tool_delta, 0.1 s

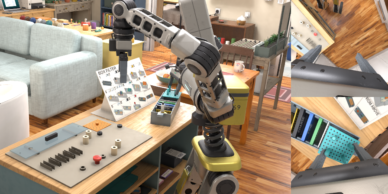R 206 757 2152, -24 97 0, -42 -10 90, 85. L -58 366 1175, 0 100 0, 10 0 -99, 110. Base. Camera 878, 2 35 94, 100 -5 0

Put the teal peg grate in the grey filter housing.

R509502501500500499491 L503505500500500499500
